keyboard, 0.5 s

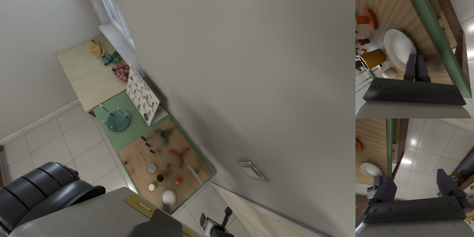R 172 756 -269, 0 100 0, 89 0 -46, 94. L -76 929 -249, 13 82 56, -19 57 -80, 6. Base. Head 27 68. Camera 959, 0 93 38, 100 0 0

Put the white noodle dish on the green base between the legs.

L> a7 r32 w10 q2 x6
